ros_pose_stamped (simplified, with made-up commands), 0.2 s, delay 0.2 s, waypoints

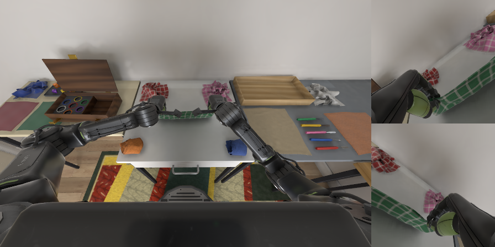R 506 -125 891, 29 0 -96, 96 -1 29, 0, tips 15 41 125, 21 52 126, 4 50 126, -13 46 122, -28 49 109. L 509 112 884, 30 0 -96, -96 0 -30, 0, tips 15 -35 124, 22 -47 125, 4 -46 125, -13 -47 122, -28 -49 109. Base. Head 0 55. Camera 94 0 1363, 57 0 -82, 0 -100 0
right_pose: {position: {x: 0.5058, y: -0.1253, z: 0.8914}, orientation: {x: 0.703, y: 0.697, z: 0.102, w: 0.102}}
right_gripper: {position: 0.0000}
right_thumb: {thumb_x: 0.0147, thumb_y: 0.0413, thumb_z: 0.1246}
right_index: {index_x: 0.0210, index_y: 0.0521, index_z: 0.1258}
right_middle: {middle_x: 0.0042, middle_y: 0.0497, middle_z: 0.1257}
right_ring: {ring_x: -0.0129, ring_y: 0.0465, ring_z: 0.1218}
right_little: {little_x: -0.0276, little_y: 0.0489, little_z: 0.1094}
left_pose: {position: {x: 0.5090, y: 0.1125, z: 0.8845}, orientation: {x: -0.697, y: 0.701, z: -0.106, w: 0.105}}
left_gripper: {position: 0.0000}
left_thumb: {thumb_x: 0.0153, thumb_y: -0.0347, thumb_z: 0.1237}
left_index: {index_x: 0.0220, index_y: -0.0470, index_z: 0.1246}
left_middle: {middle_x: 0.0042, middle_y: -0.0458, middle_z: 0.1251}
left_ring: {ring_x: -0.0126, ring_y: -0.0471, ring_z: 0.1219}
left_little: {little_x: -0.0278, little_y: -0.0487, little_z: 0.1093}
base: {forward: 0.0000, left: 0.0000, turn_left: 0.000}
head: {pan: -0.002, tilt: 0.961}

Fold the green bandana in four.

right_pose: {position: {x: 0.4490, y: -0.1247, z: 0.8630}, orientation: {x: 0.702, y: 0.697, z: 0.103, w: 0.103}}
right_thumb: {thumb_x: 0.0167, thumb_y: 0.0600, thumb_z: 0.1173}
right_index: {index_x: 0.0200, index_y: 0.0416, index_z: 0.1215}
right_middle: {middle_x: 0.0047, middle_y: 0.0435, middle_z: 0.1226}
right_ring: {ring_x: -0.0129, ring_y: 0.0472, ring_z: 0.1217}
right_little: {little_x: -0.0275, little_y: 0.0498, little_z: 0.1094}
left_pose: {position: {x: 0.4519, y: 0.1125, z: 0.8582}, orientation: {x: -0.697, y: 0.701, z: -0.106, w: 0.106}}
left_gripper: {position: 0.0001}
left_thumb: {thumb_x: 0.0162, thumb_y: -0.0492, thumb_z: 0.1190}
left_index: {index_x: 0.0199, index_y: -0.0375, index_z: 0.1204}
left_middle: {middle_x: 0.0046, middle_y: -0.0418, middle_z: 0.1230}
left_ring: {ring_x: -0.0126, ring_y: -0.0478, ring_z: 0.1219}
left_little: {little_x: -0.0276, little_y: -0.0495, little_z: 0.1092}
base: {forward: 0.0001, left: -0.0001, turn_left: 0.000}
head: {pan: -0.004, tilt: 0.961}
